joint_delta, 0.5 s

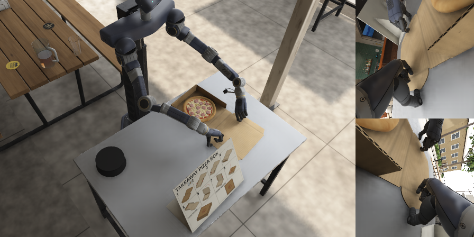R joints 14 60 -49 37 69 -43 -80, 741 -122 850, 49 -12 -86, 34 94 6, 27, tips 15 17 107, 16 75 107, 6 44 74, -10 40 66, -22 39 60. L joints 20 61 -55 37 76 -43 -83, 741 159 850, 49 13 -86, -35 94 -6, 27, tips 15 -17 106, 16 -75 107, 6 -44 74, -10 -40 66, -22 -39 60. Torso joints 575. Base. Camera 1209 -1069 2389, -39 48 -79, 74 67 4

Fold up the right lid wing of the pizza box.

R475507492485484506528490t504501499i499503501m500500500r500500500l500500500 L480510474491501510524490t502501501i500500501m500500501r500500500l500500500 B500500500
